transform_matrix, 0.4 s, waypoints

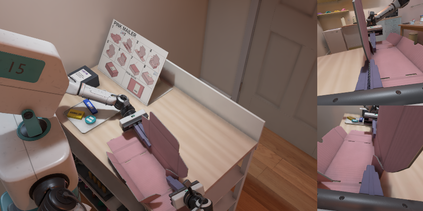R 491 -122 28, -1 88 -47, 100 1 0, 0. L 500 66 54, 8 -97 -21, -100 -7 -1, 3. Base. Camera 62 -796 1274, 34 61 -71, 87 -49 0
right matrix: -0.006 1.000 -0.010 0.491 0.469 0.012 0.883 -0.122 0.883 0.000 -0.469 0.028; gripper: 0.000
left matrix: 0.004 -0.997 0.076 0.500 -0.210 -0.075 -0.975 0.066 0.978 -0.012 -0.209 0.054; gripper: 0.003
base: 0.000 0.000 0.000

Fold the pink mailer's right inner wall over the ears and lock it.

right matrix: -0.038 0.997 -0.066 0.453 0.514 0.076 0.854 -0.202 0.857 -0.002 -0.515 0.053; gripper: 0.040
left matrix: 0.021 -0.998 0.066 0.500 -0.168 -0.069 -0.983 0.068 0.986 0.010 -0.169 0.056; gripper: 0.000
